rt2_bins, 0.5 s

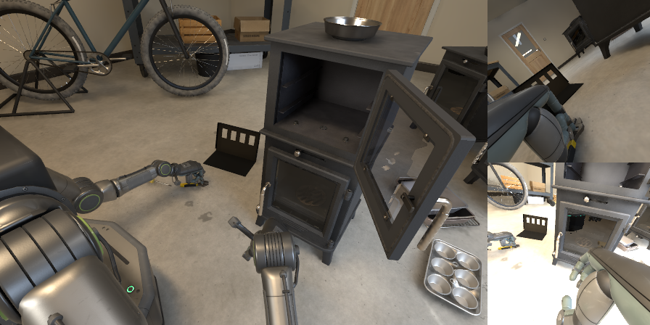R 458 -349 297, 0 42 -91, 100 0 0, 19, tips 20 30 128, 20 82 130, 7 52 88, -12 47 79, -26 46 71. L 790 194 24, 36 -10 -93, -90 24 -37, 0, tips 25 -53 96, 20 -57 148, 7 -52 89, -12 -48 79, -27 -46 71. Camera 55 -580 921, 66 46 -59, 59 -81 3

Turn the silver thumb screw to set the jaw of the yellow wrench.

0 128 128 128 128 128 128 213 128 128 128 128 128 128 128 128 128 128 128 128 128 128 128 127 128 131 128 128 128 255 128 128 128 128 128 128 128 128 128 128 128 128 128 128 128
